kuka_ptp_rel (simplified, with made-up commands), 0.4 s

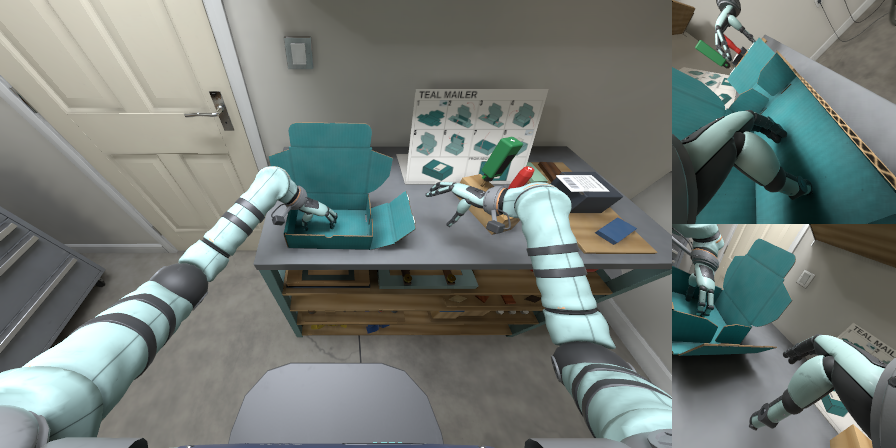R joints 22 36 7 100 91 -79 3, 526 -278 107, 20 36 -91, 81 46 36, 81, tips 13 -9 103, 17 86 105, 3 85 105. L joints 49 19 -27 71 91 -91 -23, 535 51 14, 2 -1 -100, -15 99 -1, 65, tips 12 0 104, 17 -77 105, 3 -78 105. Torso joints 282. Base. Head 0 46. Camera 113 -1 545, 63 0 -78, 0 -100 0

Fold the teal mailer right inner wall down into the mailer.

R: PTP_REL {A1 -0.28, A2 -0.47, A3 -0.13, A4 0.03, A5 -0.73, A6 0.49, A7 -0.22}
R: GRIP(75.3)
R: SET_thumb({thumb_x -0.7, thumb_y 8.3, thumb_z 1.2})
R: SET_index({index_x -0.3, index_y -7.4, index_z 1.4})
R: SET_middle({middle_x 0.2, middle_y -5.0, middle_z -0.1})
L: GRIP(62.8)
